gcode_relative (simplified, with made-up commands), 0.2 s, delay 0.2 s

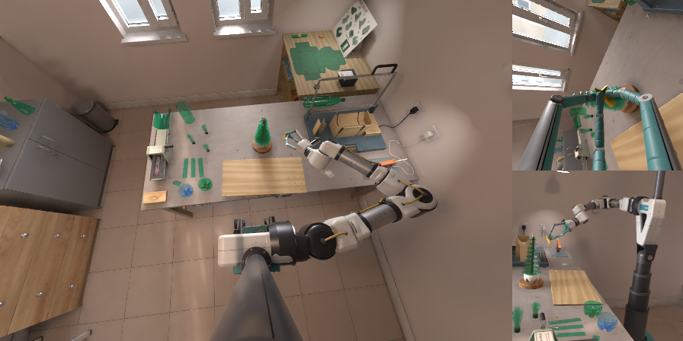R 604 -233 289, 82 35 -46, -51 9 -85, 11, tips 0 -3 198, 17 14 200, 10 -1 191. Base. Camera 41 -14 1156, 37 -2 -93, -7 -100 -1

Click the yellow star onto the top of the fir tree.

G91 G1 X6.7 Y11.1 Z17.0 A-1.5 B-5.5 C4.8 S0.0
